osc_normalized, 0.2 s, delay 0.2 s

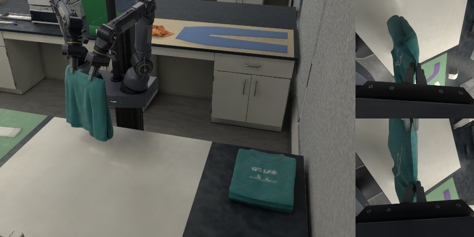R 416 -16 402, 42 7 -91, 87 -34 37, 6. L 469 107 403, 26 -33 -91, 87 -33 37, 5. Base. Camera 1819 888 1128, -82 -22 -53, -26 96 0

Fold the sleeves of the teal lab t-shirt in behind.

[-0.030, -0.091, 0.001, -0.002, -0.002, -0.197, 0.90, 0.049, -0.141, 0.002, 0.000, 0.004, -0.198, 1.00, 0.000, 0.000, 0.000]
